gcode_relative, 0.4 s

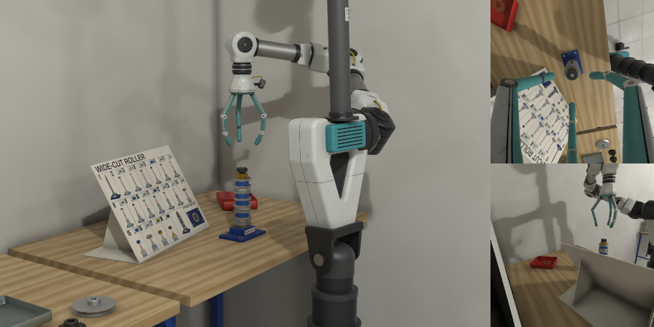R 445 -115 302, 0 0 -100, -81 59 0, 79, tips 0 -46 200, 40 23 200, -40 23 200. Base. Camera -1041 1406 606, 69 -71 -17, -72 -70 0

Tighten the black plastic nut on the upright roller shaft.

G91 G1 X0.0 Y0.0 Z0.0 A0.0 B0.0 C0.0 S79.7
